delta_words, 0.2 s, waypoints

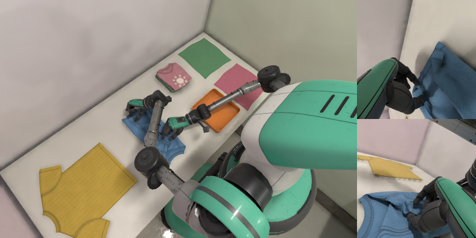R 37 958 393, -44 79 -42, -86 -51 -7, 11, tips 15 28 124, 15 65 125, 6 44 74, -10 40 66, -22 40 59. L -138 965 508, -38 81 -45, 67 -10 -73, 11, tips 15 -28 124, 15 -65 125, 7 -44 74, -10 -40 66, -21 -39 60. Base. Camera 992, 9 88 46, 100 -10 0

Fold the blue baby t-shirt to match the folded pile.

R right 7 up 1 away 8 open 1t500500500i500500500m500500500r500500500l500500499 L right 7 up 1 away 7 close 1t500500500i500500500m500500499r500500500l500500500 B500500500
